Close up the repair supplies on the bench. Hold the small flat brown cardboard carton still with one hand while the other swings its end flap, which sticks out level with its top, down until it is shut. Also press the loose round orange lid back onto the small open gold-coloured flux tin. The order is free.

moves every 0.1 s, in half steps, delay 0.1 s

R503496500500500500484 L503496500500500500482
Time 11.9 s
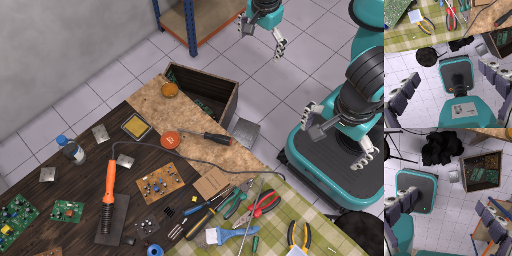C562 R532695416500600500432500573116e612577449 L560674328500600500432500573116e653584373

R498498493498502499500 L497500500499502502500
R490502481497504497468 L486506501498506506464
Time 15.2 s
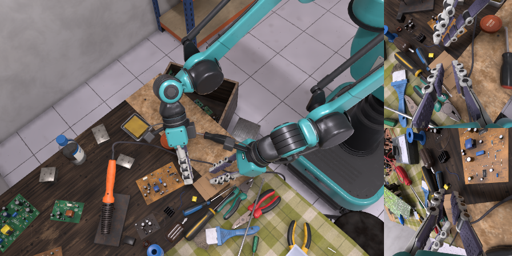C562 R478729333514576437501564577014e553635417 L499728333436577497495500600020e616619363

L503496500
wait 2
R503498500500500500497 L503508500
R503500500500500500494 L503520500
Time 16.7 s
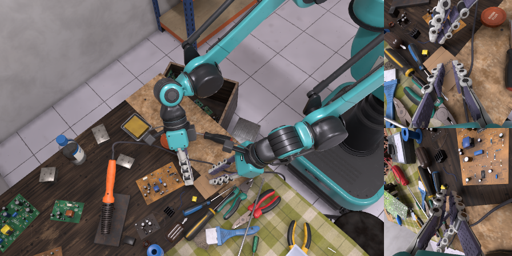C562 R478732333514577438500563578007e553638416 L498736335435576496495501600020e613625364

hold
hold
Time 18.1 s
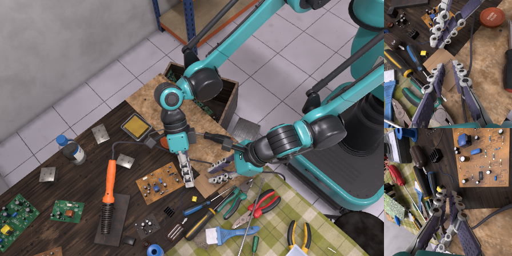C562 R479737332515576437499564577007e551642416 L497736335435576496495501600020e613625364

R506512508
R508506509
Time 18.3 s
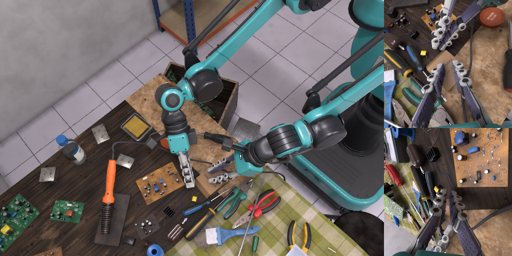C562 R479739333515576437499564577007e551643416 L497736335435576496495501600020e613625364

R511502509
R509500508
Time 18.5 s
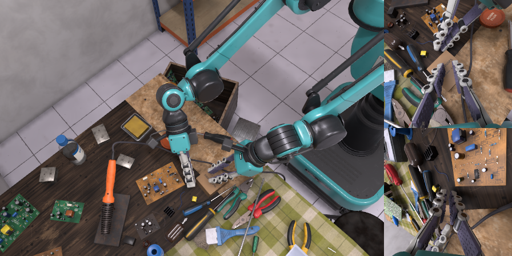C562 R480740334515576437499564577007e551642416 L497736335435576496495501600020e613625364

R508498506
hold
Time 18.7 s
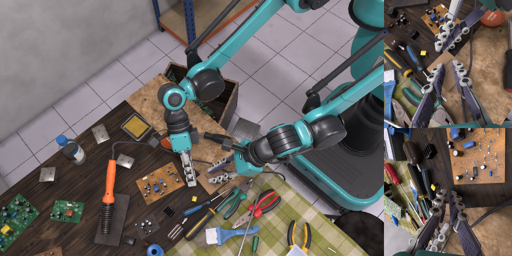C562 R480740334515576437499564577006e551641416 L497736336435576496495501600020e613625364

R506496502501500498500
hold
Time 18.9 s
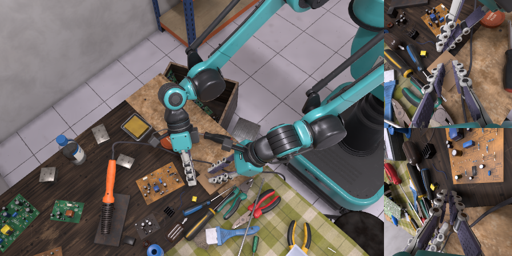C562 R480740335514576437499564577006e551641416 L497736336435576496495501600020e613625364

hold
hold
R503490497 L496506505
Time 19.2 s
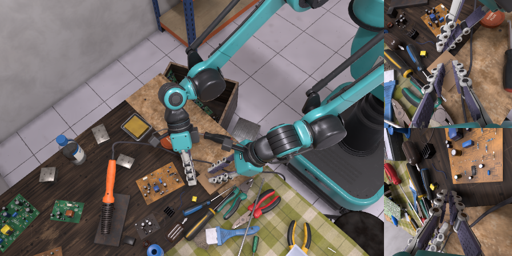C562 R480740335514576437500564577006e552641416 L497736336435576496495501600020e613625364

R501482496501498498505 L496502505501500498528
R498464496 L499488504
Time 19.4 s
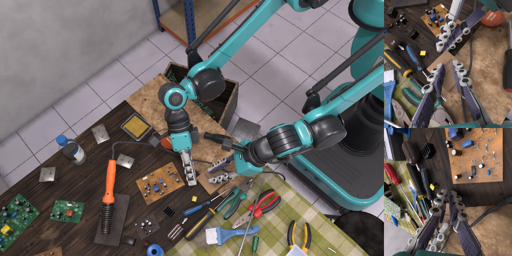C562 R480740334515576437500563577007e552641416 L497736336436576496495501600020e613625364

R496444499502496501517 L502468504502500501540
R491432511504490508500 L510440503502500501540
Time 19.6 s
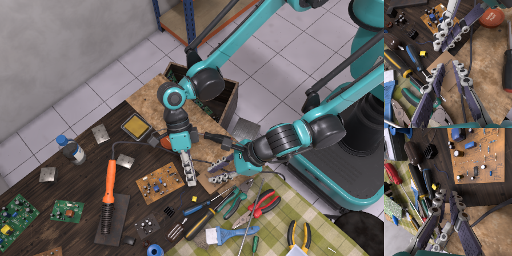C562 R480737334515577438499563578015e552639417 L497736336436577496495501600042e613624365

R489426522507484514514 L522416505502500501540
R489434535510476519500 L532408508500500500540
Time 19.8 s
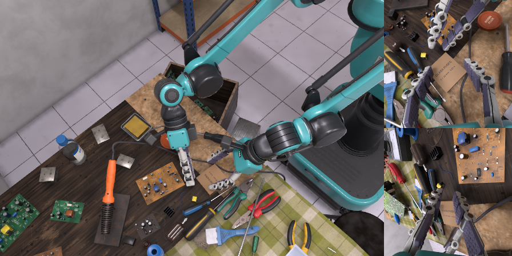C562 R479731335515578439495562578027e553635417 L498731336436577497495500600074e616619365

R486442543513470521514 L536412509500500500534
R483452546515468523500 L532430508
